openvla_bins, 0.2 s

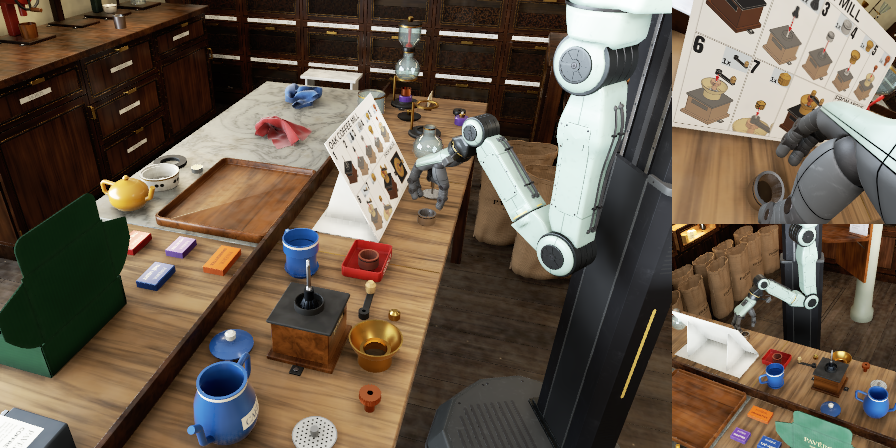R 252 -71 1536, 0 86 52, -64 -40 66, 60, tips 20 16 149, 31 95 150, 8 96 150, -13 48 80. Base. Camera 817, 0 -86 -52

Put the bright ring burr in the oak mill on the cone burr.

129 132 134 128 128 128 136 127 127 128 128 129 128 128 129 128 128 128 128 128 128 128
